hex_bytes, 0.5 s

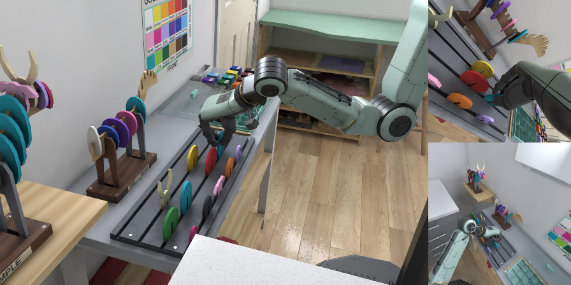R 29 522 927, 8 94 33, -94 -4 34, 3, tips 19 44 149, 32 65 151, 8 67 150, -13 49 79. Base. Camera 580, 2 50 87, 100 -3 0

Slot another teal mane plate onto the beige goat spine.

6E286F4BE73F8205FBFFF8098517D27F27D97EE8027F27E98007FF7D2800800800
